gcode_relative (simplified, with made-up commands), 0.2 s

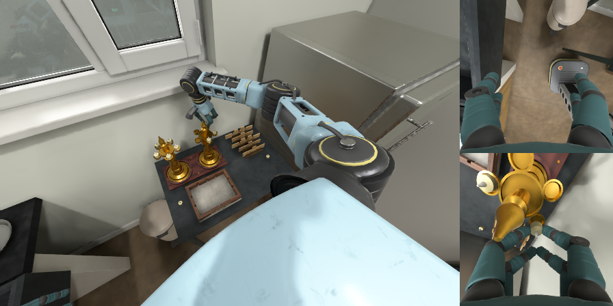R 577 -346 259, 4 -21 -98, 97 22 0, 14, tips 19 -15 131, 19 15 131, -19 7 128, -19 -7 128. L 339 394 210, 0 0 -100, 0 -100 0, 112, tips 19 66 131, 19 -66 131, -19 -66 131, -19 66 131. Base. Head -43 55. Camera 107 -48 764, 42 -39 -82, -68 -73 0

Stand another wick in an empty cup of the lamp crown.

T1 G91 G1 X0.2 Y0.4 Z0.0 A0.0 B0.0 C0.0 S0.0
